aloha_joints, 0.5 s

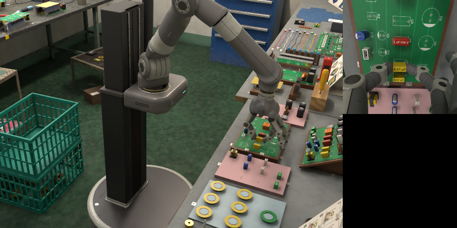R joints 35 28 34 109 -36 56 -5, 569 -62 59, 2 0 -100, 100 1 2, 21, tips 0 -24 175, 30 95 176, 0 21 178, -30 95 176. Torso joints 655. Base. Camera 777 -1396 881, -36 79 -49, 90 43 3
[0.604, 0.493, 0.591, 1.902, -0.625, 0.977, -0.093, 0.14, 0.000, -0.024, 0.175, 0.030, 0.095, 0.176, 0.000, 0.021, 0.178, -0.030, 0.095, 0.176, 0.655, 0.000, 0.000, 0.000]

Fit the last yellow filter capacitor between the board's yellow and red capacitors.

[0.595, 0.510, 0.580, 1.909, -0.631, 0.950, -0.074, 0.04, 0.000, -0.017, 0.173, 0.030, 0.095, 0.176, 0.000, 0.008, 0.173, -0.030, 0.095, 0.176, 0.655, 0.000, 0.000, 0.000]
